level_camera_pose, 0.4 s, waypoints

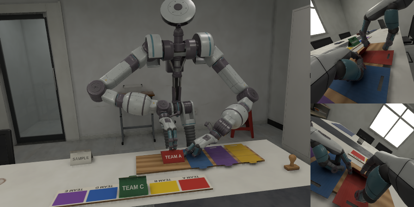R 71 494 1109, 3 96 -27, 10 -27 -96, 59, tips 21 19 153, 30 97 155, 6 99 154. L 184 570 1093, -44 90 5, 66 29 69, 0, tips 44 -96 117, 40 -135 150, 7 -50 81. Base. Camera 564, -1 21 98, 100 6 0
R518623527503596473510473404059t500500500i500500500m500500500 L546643523456590505566529569000t500500500i500500500m500500500 B500500500

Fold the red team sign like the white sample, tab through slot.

R517628532502596471508471405058m500498501 L546645523459591508567524570000i494507502
